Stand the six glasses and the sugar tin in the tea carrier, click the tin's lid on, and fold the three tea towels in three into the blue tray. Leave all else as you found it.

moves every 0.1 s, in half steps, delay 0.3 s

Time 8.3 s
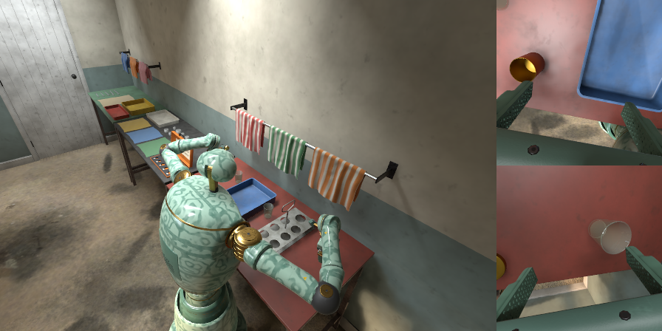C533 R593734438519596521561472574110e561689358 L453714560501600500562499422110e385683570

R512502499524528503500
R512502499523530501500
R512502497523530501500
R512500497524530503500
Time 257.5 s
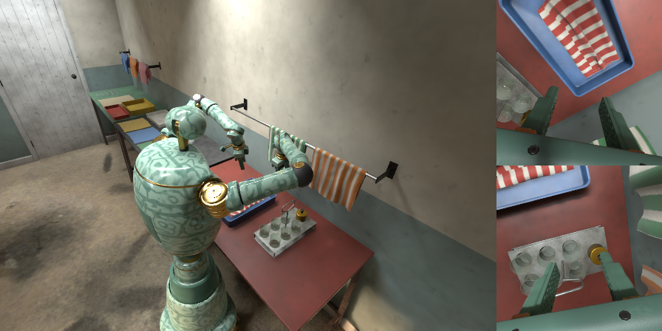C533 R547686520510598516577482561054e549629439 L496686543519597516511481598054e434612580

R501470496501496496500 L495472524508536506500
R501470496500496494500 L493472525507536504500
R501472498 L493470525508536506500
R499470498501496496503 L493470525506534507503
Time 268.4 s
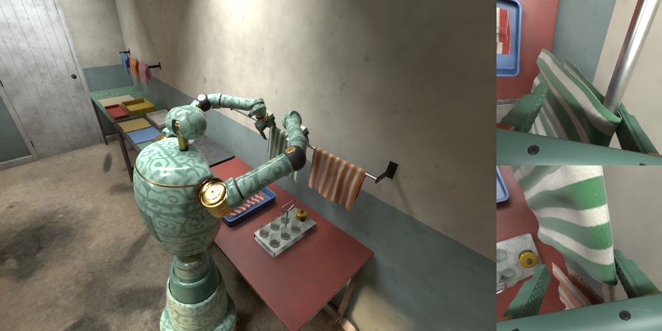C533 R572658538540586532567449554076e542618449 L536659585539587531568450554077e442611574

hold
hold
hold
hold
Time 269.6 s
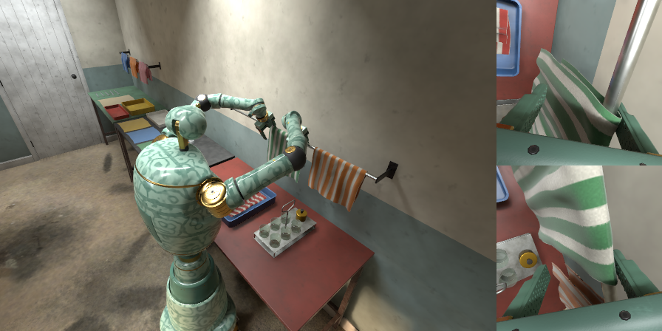C533 R572658538540586532567449554076e542618449 L536659585539587531568450554077e442611574

hold
hold
hold
R497496497 L497496497
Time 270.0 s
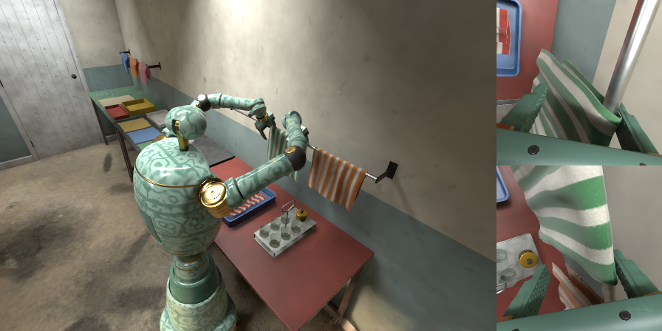C533 R572658538540586532567449554076e542618449 L536659585539587531568450554077e442611574

R494492495 L494492495
R494492495 L494490493
R494492495 L492490494
R494490495 L493490496
R492490494 L494490495
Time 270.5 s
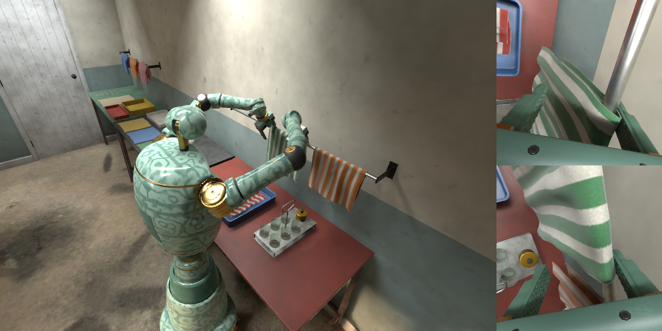C533 R572657538540586532567449554076e542618448 L535658584539587531568450554077e441610574

R492490494 L494490493
R494490495 L494490493
R494492495 L492490494
R493492496 L492492494
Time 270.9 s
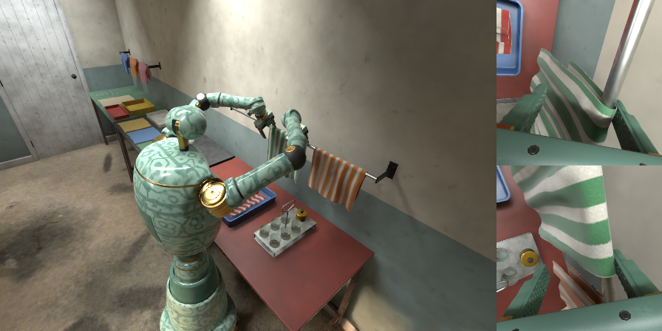C533 R571656538540586532567449554076e542617448 L535657584539587531568450554077e441609574

R493490496 L494492495
R494490495 L494492495500500500497
R494494495 L494494495
L494498495
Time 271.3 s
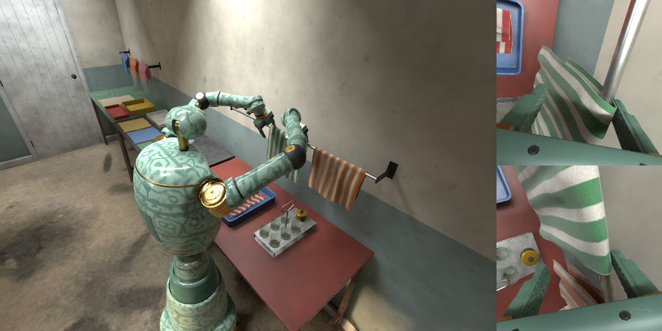C533 R571654537540586532567449554075e542616447 L534655583539586532568450554078e440608573

hold
hold
hold
hold
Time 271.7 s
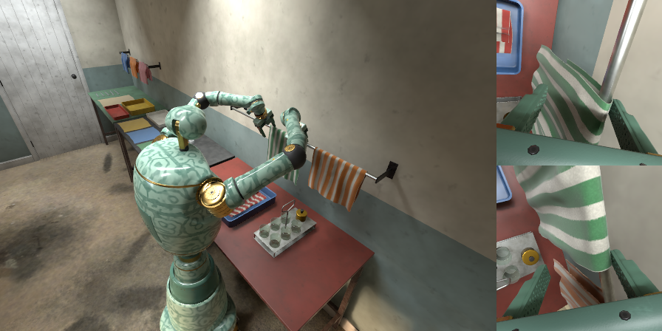C533 R570653537540586532567449554075e542616447 L534654583539586532568449554076e439608573

hold
hold
hold
hold
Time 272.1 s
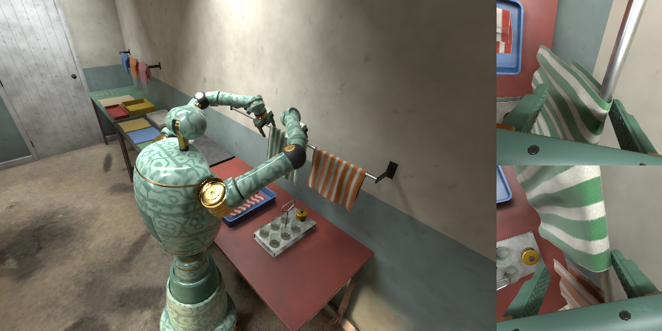C533 R570653537540586532567449554075e542616447 L533654583540586532568449554076e439608573

hold
hold
hold
hold
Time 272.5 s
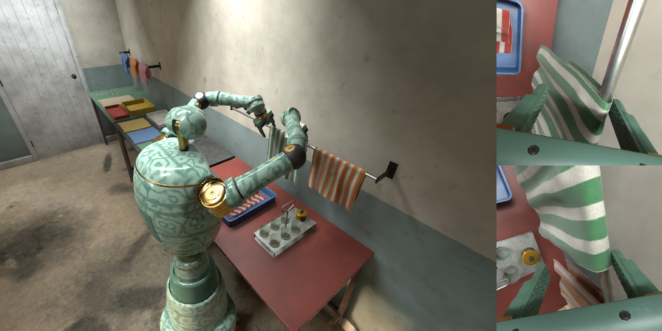C533 R570653537540586532567449554075e542616447 L533654583540586532568449554076e439608573

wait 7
R500496500500500500497 L499498498498500501497
R502494501 L500496500498500501497
R503494503500500500497 L502496501500500500497
R506494505 L505494503
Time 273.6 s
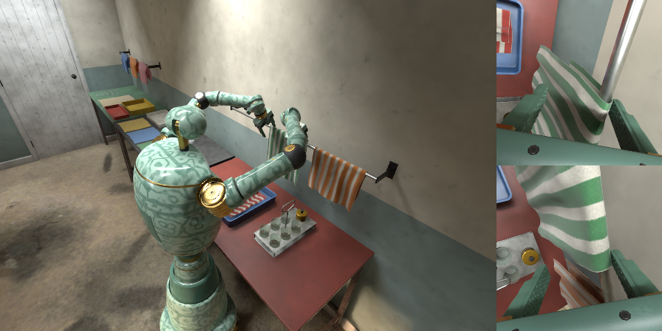C533 R570653537540586532567449554075e542616447 L534654583540586532568449554075e439608573

R507494504500500500497 L506494505500500500497
R506494505 L506494507
R506494505500500500497 L506494505500500500497
R506494505 L506494505
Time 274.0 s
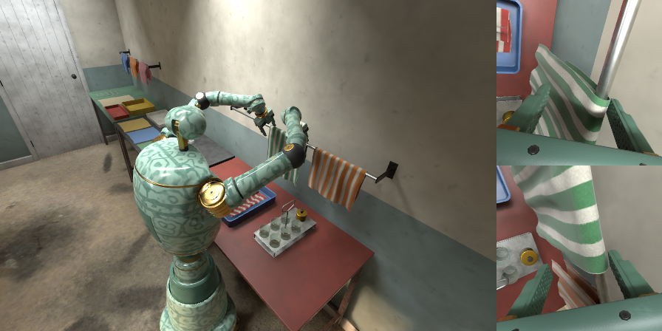C533 R571652538540586532567449554067e541616448 L534653584540586531568449554068e440608573

R505494503500500500497 L506494505500500500497
R505494503 L506494505
R506494505500500500497 L506494505500500500497
R506494505 L506494505
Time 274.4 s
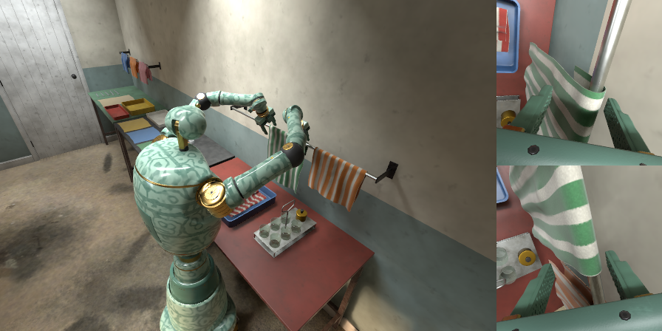C533 R573651539539586532568449554061e541615450 L536652585539586531568450554062e442608572

R504494505500500500497 L506494505502500499497
R505494503 L503494503
R502496501500500500497 L502496501500500500497
hold
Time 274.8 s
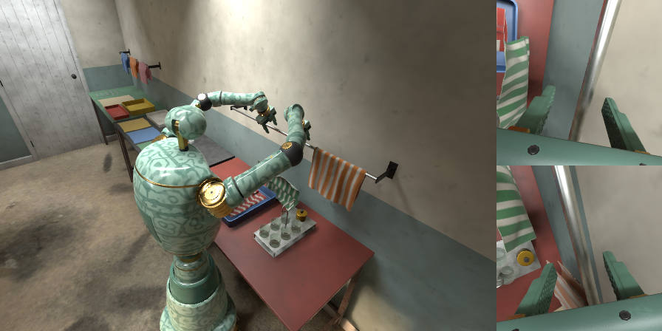C533 R574650540539586532568450554055e540615451 L537651586539587531568450554056e443609571

R500500500502500499497 L499498498500500500497
hold
R499498498499500498497 L498498499500500500497
hold
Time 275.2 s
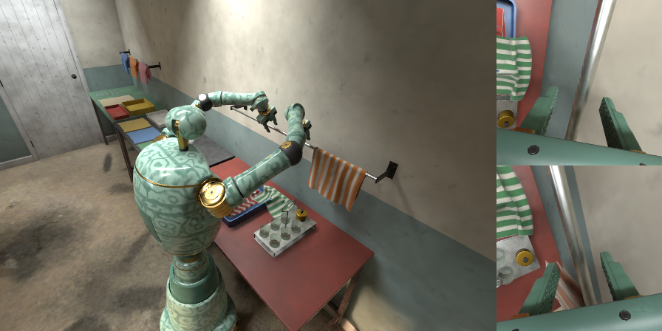C533 R575650540539586532568450554049e539615452 L538651586539587531568450554050e444609571

R498498501500500500497 L498500501500500500497
hold
R499500498500500500497 L500500500500500500497
hold
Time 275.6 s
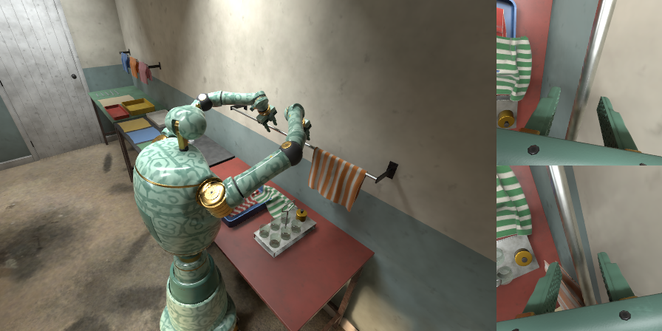C533 R575650540540586532567449554043e539615452 L538650586539587531568450554044e444609571

R498498499500500500497 L499498498500500500497
hold
R498498501500500500497 L498498499500500500497
hold
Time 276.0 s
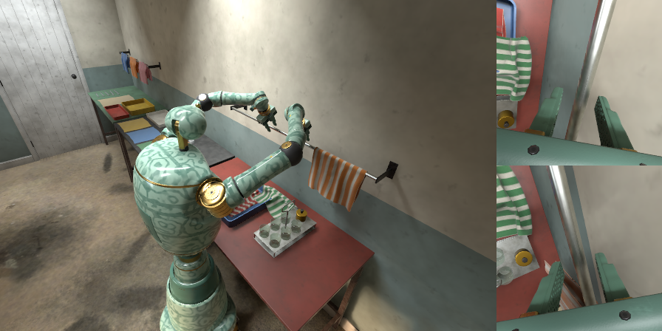C533 R575650540540586532567449554037e540615452 L538651586539587531568450554038e444609571

R499500498500500500497 L498498501500500500497
hold
R499498498500500500497 L499500498500500500497
hold
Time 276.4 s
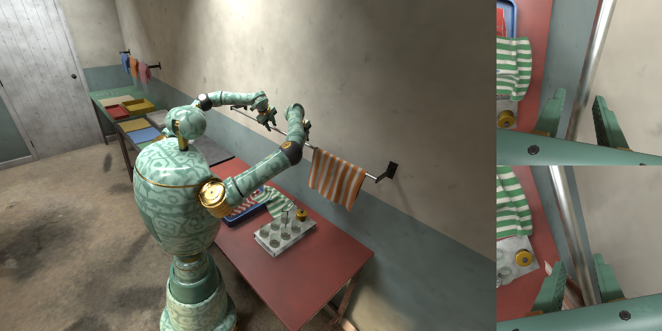C533 R575650540540586532567449554031e539615452 L538651586539587531568450554032e444609571

R498498501500500500497 L499500498500500500497
hold
R499500498500500500497 L498498501500500500497
R499500498
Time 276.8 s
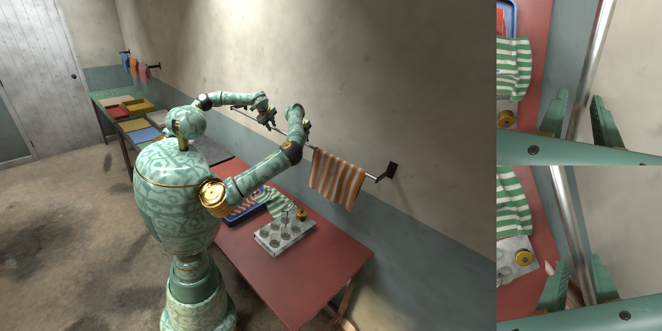C533 R575650540540586532567449554025e539615452 L538651586539587531568450554026e444609571

R499498498500500500497 L500498500500500500497
L499498498
R498498501500500500497 L498498499500500500497
L498498499
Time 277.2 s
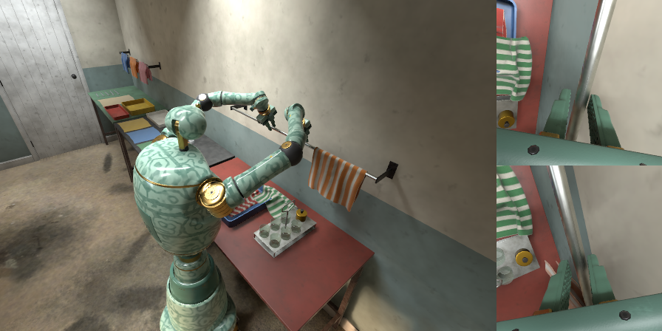C533 R575650540539586532567449554019e540615452 L538651587539587531568450554020e444609571

R498500499500500500497 L497500497500500500497
hold
R497500497500500500497 L495500497500500500497
hold
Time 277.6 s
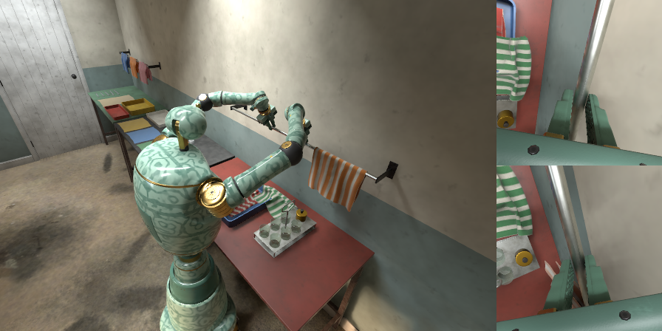C533 R575650540539586532567450554015e539615452 L538650587539586531568450554016e444609571

hold
L495500497500500500497
L495500497500500500497
hold
hold
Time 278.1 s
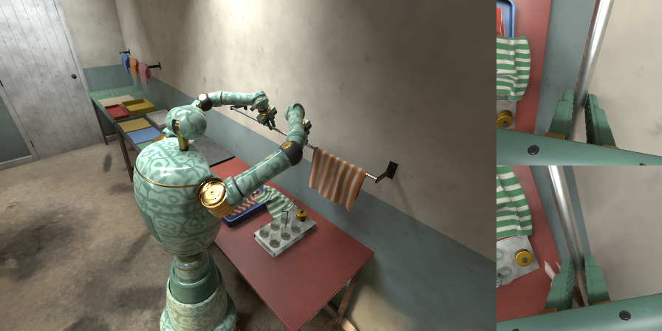C533 R575650540540586532567449554015e539615452 L538650587540586532567449554016e444609571

R498498499 L498498499500500500497
L498498499500500500497
hold
L498498499500500500497
R498498499500500500529 L498498499500500500528
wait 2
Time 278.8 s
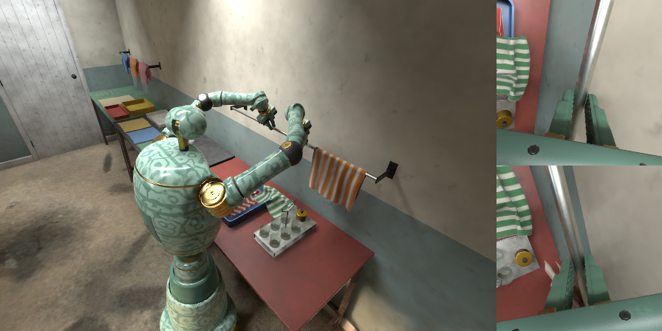C533 R575650540539586532567449554015e539615452 L538650587540586532567449554016e444609571

hold
hold
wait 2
R497496497500500500503 L497496497500500500503
R494494495500500500505 L494494493499500502505
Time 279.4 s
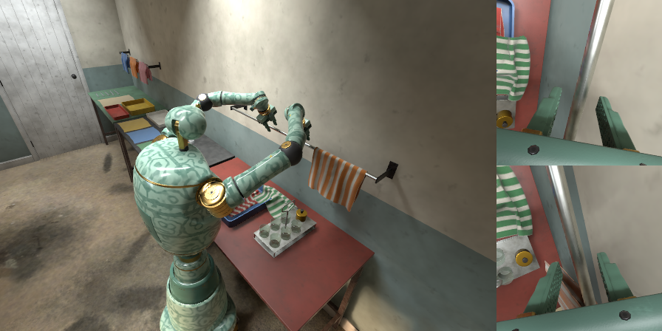C533 R575650540539586532568449554044e539615452 L538650587540586532567449554044e444609571

R492488494 L491488492
R490482493 L490482493
R486476489 L487476491
R481476487498500501500 L482476489499500502500
R475484480497500503500 L473480481497500505500
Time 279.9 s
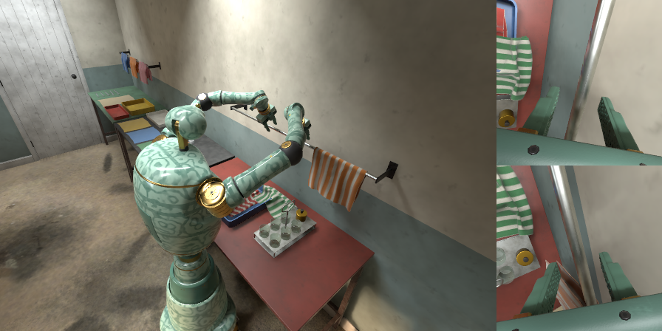C533 R574649540539586532568450554049e539615452 L537649586539587531568450554049e444608570

R467492472495500506500 L464490475495500506500
R456504465493500510500 L452502470492500509500
R451514460491500513500 L444514466491500511500
R453528462489500514500 L447528468489500514500
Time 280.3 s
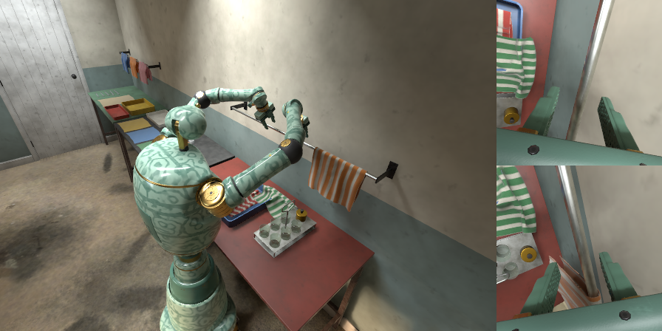C533 R570644537539587531568451554049e539611449 L534645583538588530569452554049e441605570

R459542468491500511500 L454544472489500514500
R470556477491500511500 L465562479491500511500
R477568486492500509500 L475574486492500509500
R483574492494500508500 L483582491494500508500
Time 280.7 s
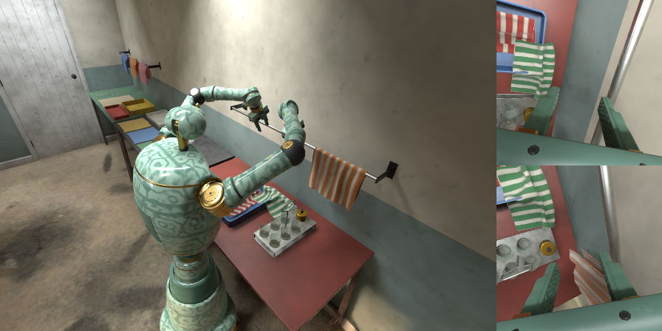C533 R561647529532591526571459557049e540610443 L523647577531592525572460557049e434602573

R486578494494500508500 L486586494494500508500
R488580495494500508500 L488588493494500508500
R488580495494500508500 L488588493494500508500
R486578496494500508500 L488588493493500506500
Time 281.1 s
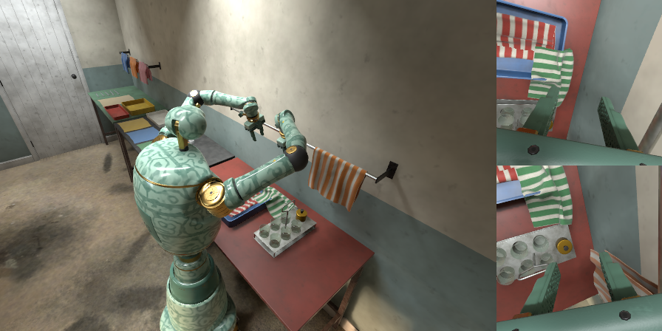C533 R556661526526594521574467559049e543615442 L517662574525595520574468559049e433607577

R486576496495500506500 L488584493493500506500
R489568497495500506500 L488576495495500506500
R491556496495500506500 L490562495495500506500
R493540496497500505500 L493544496
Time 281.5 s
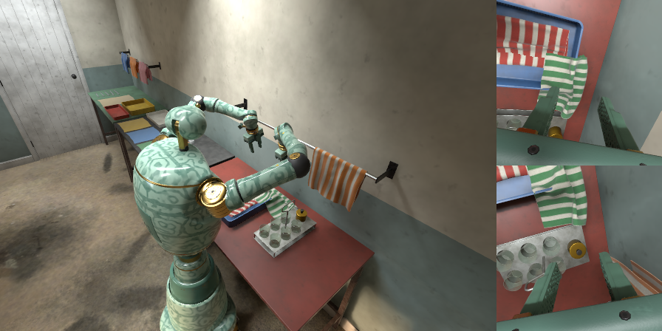C533 R554678525521597516576474560049e546623443 L515681573520597516576475560049e435616581

R495524497 L495528497
R498510499
L498502499
hold
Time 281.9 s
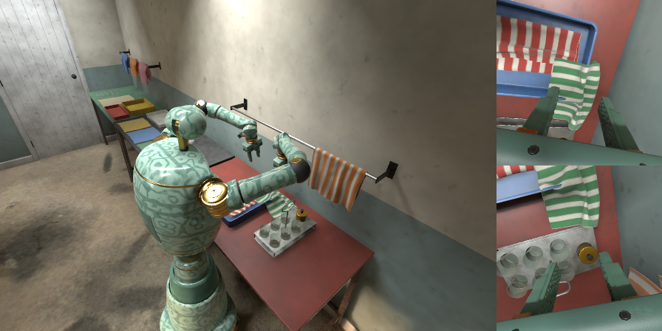C533 R552691525517598513576478561049e547629445 L513695572516598513577479561049e437622583

hold
R502508501500500500497 L502506501500500500497
R505518503498500501495 L507516502
R510534507 L514530504499500502496
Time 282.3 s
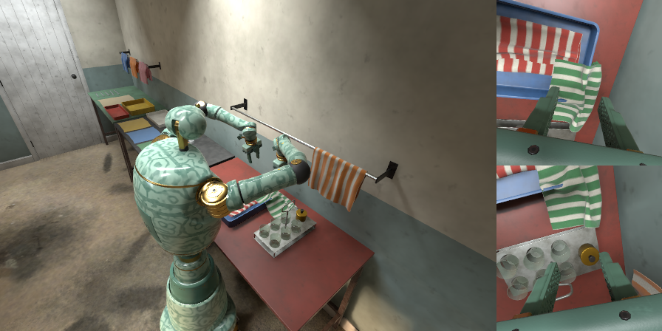C533 R552692525517598513577479561049e548630445 L513697572516598513577479561049e437623584

R515546510500500500497 L521542506499500502495
R522560512501500502500 L526556511
R525568514499500502496 L529562512500500500497
R525574515 L529564512498502501500
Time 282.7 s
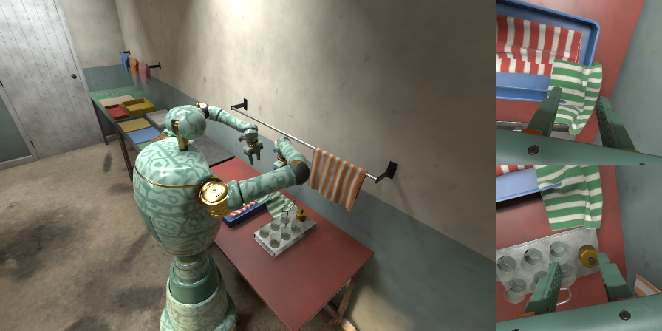C533 R553697526516598512577480561041e548632446 L515701573515598512577481561041e439626583

R525574515498500501500 L529566512
R525572515 L528566511500500500500
R523570514500500500500 L528564511500500500500
R520566513 L526560509
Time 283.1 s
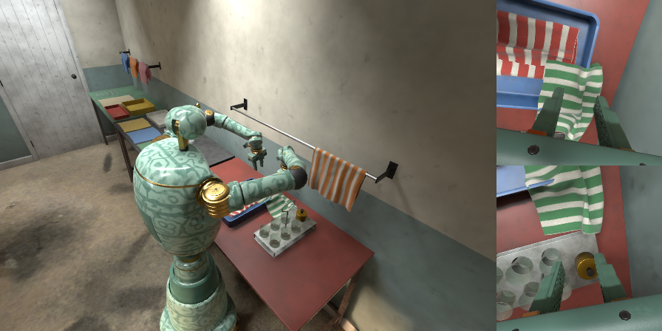C533 R559712529515598511577481561037e548641451 L521715575514598511577482561038e446635581

R518562511500500500500 L521556508500500500497
R511558509 L515552508500500500497
R506554507 L510548505
R506550507500500500500 L507546504
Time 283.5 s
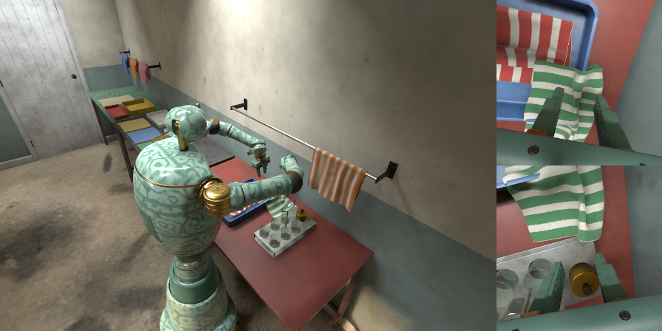C533 R564727532514598510577483561037e546651457 L527729577513599510577483561038e452646577

R506546507 L507544504
R504542505 L506540505
R503536503 L506532505
R502526501 L502522501
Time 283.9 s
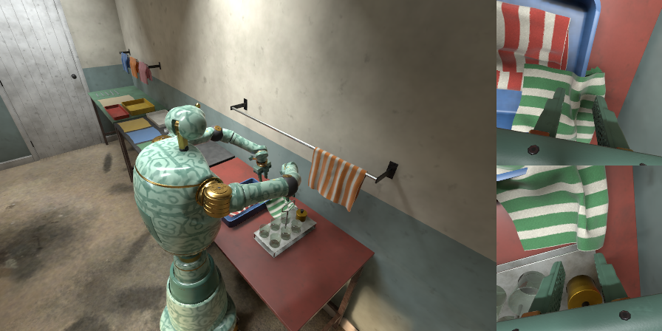C533 R565739534513599510577483561037e543659461 L530739579513599510577484561035e456655574

R501516502 L500514500
L500506500
hold
hold
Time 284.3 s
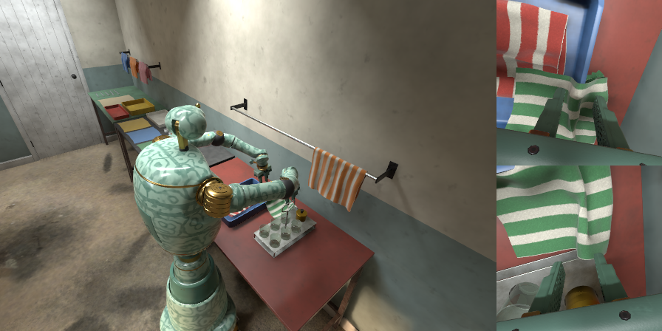C533 R566746535513599510577483561037e540665464 L531746580513599510577484561035e458661571

hold
R499500498 L500500500
R500504500 L500502500
R500508500 L500504500
R500508500 L500506500
R500510500 L500506500
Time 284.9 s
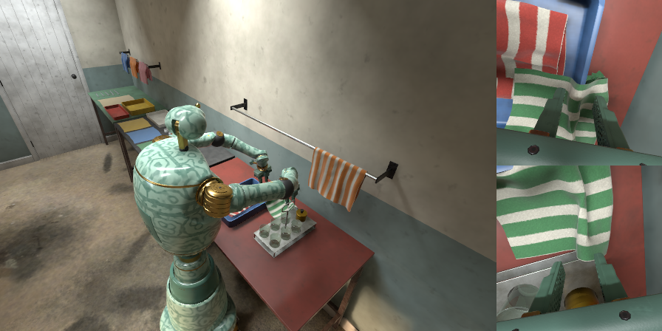C533 R566746535514599510577483561037e539666464 L531746580513599510577483561035e458662570

R501510502502498499497 L502506499
R501510502 L502506501
R501510502500500500500 L500506500
R500510500 L500506500501500498500
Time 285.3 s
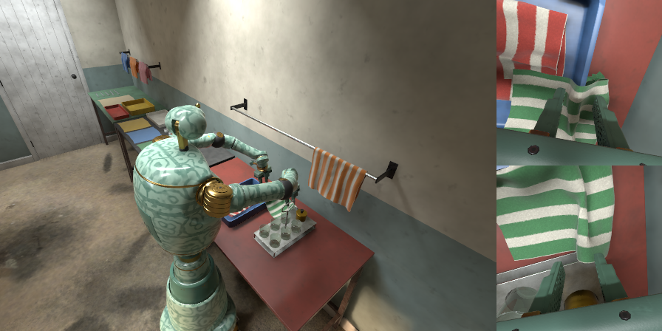C533 R567748535514599510577483561037e539667465 L531748580513599510577484561035e458663569

R500510500 L500508500
R502510501 L500508500
R502510501 L502508499
R502510501 L502506501
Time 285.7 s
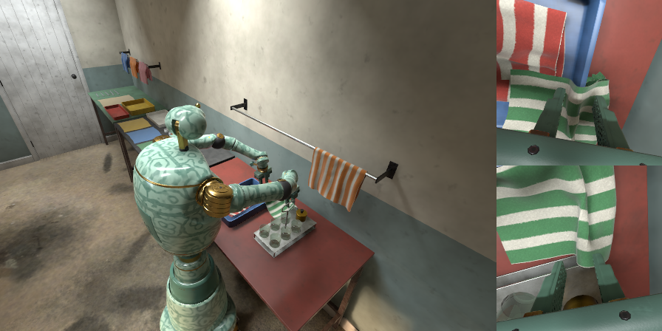C533 R567751535513599511577483562034e537669466 L531749580513599511577483561035e459664569

R501510502 L500506500
R501510502 L500506500
R500510500 L502506499
R500510500 L502506499
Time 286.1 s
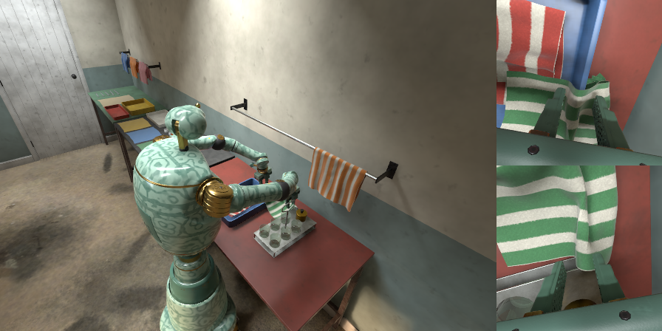C533 R568753536513599511577483561034e536671467 L532751580514598511577483561035e459666568

R502510499 L500508500
R500510500 L501506502
R500508500 L502504499
hold
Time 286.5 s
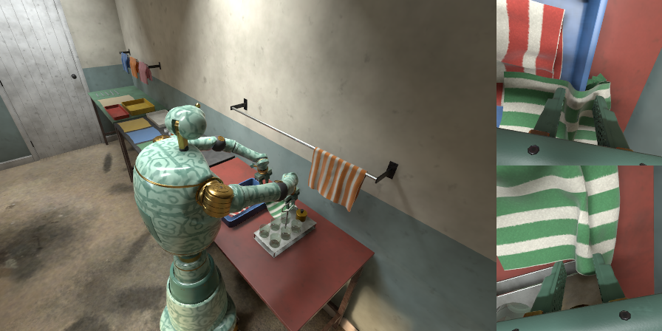C533 R568756536513599511577483561034e534673468 L532753580514598511577483561035e460667566

hold
hold
R500498500
R500498500502500499497 L498498501500500500497
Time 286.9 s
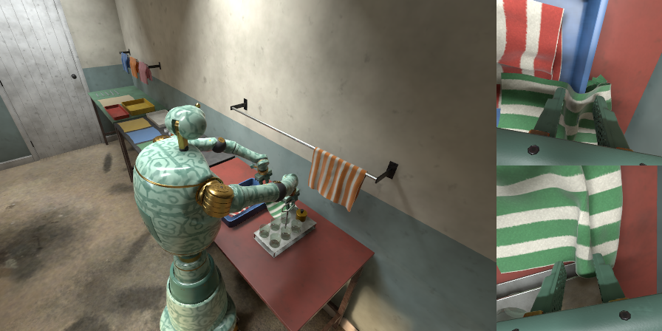C533 R568757536513599511577483561034e533674469 L532754580514598511577483561035e460668565

R498498501502500499496 L498498501500500500496
R500498500500500500500
R500500500500500500497 L500500500502500499497
R498500499500500500500
R499498498500500500497 L499498498500500500497
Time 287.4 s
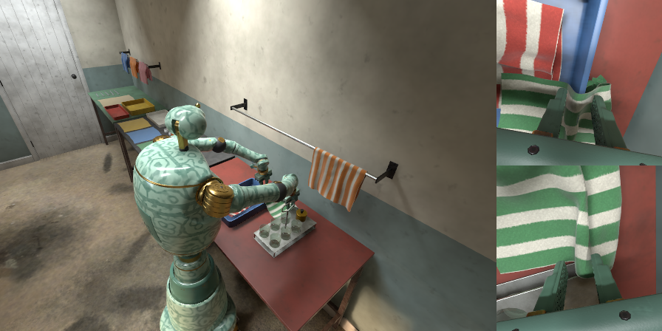C533 R568757536514598511577482561030e533674469 L532754581514598511577483561031e460668565

L499498498
R500498500500500500497 L500498500500500500497
R498500501
R498500501500500500497 L499500498500500500497
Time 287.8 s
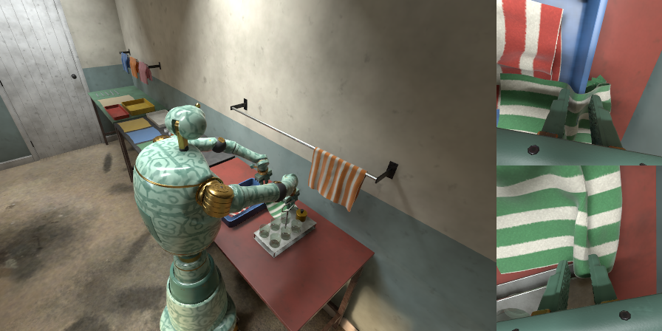C533 R568757536514598511577482561024e533674469 L532754581514598511577482561025e460668565

hold
R499498498500500500497 L498498501500500500497
L498498501
R500498500500500500497 L500498500500500500497
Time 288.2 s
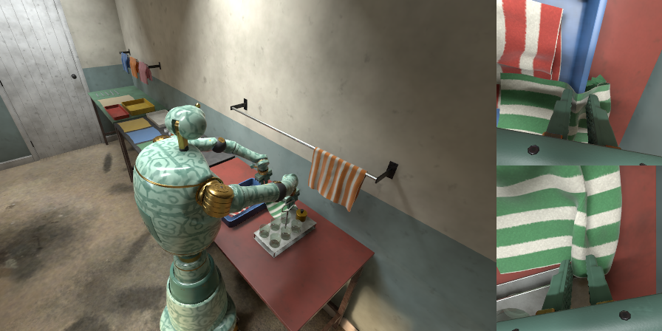C533 R568757536514598511577482561018e533674469 L532754581514598511577482561019e460668565

hold
R498500499500500500497 L499500498500500500497
R499500498
R500498500500500500497 L498500501500500500497
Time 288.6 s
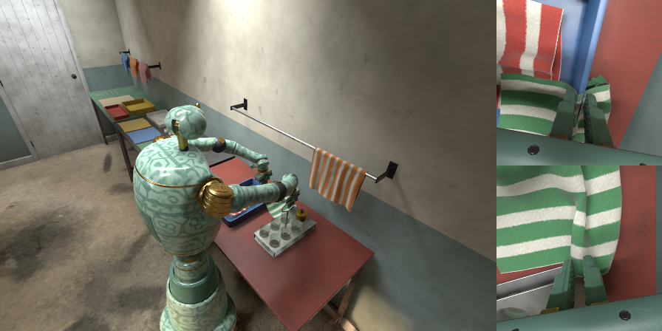C533 R568757536513598511577483561012e533674469 L532754581514598511577482561013e460668565

hold
hold
L500500500
hold
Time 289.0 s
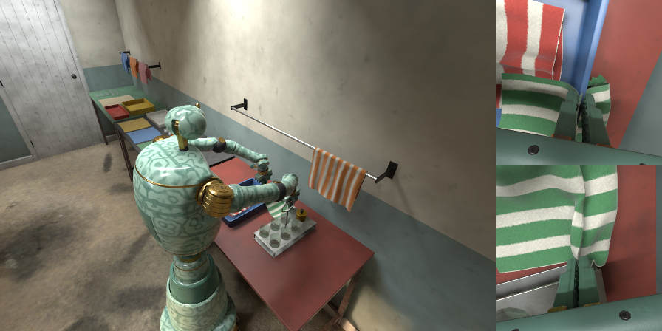C533 R568757536513598511577483561003e533674469 L532754581514598511577482561008e460668565

hold
hold
hold
R500500500
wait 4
R500498500
